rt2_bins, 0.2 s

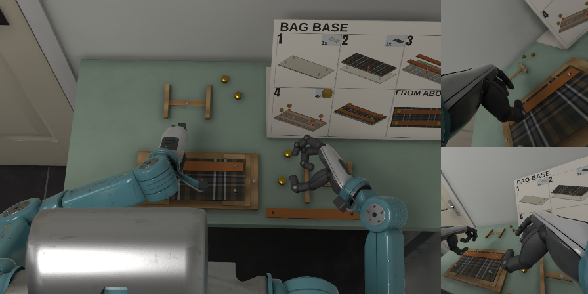R 404 -247 140, 11 85 -52, 99 -8 7, 25, tips 16 18 107, 17 73 108, 6 44 74. L 451 -15 71, 11 -4 -99, -99 3 -11, 18, tips 17 -23 107, 17 -70 107, 6 -42 73. Base. Camera -52 -124 1310, 39 2 -92, 3 -100 -1

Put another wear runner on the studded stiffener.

0 123 121 119 102 113 127 200 128 128 128 128 125 128 128 128 128 135 165 134 123 105 126 207 128 128 128 128 128 128 128 128 128 128 128 128
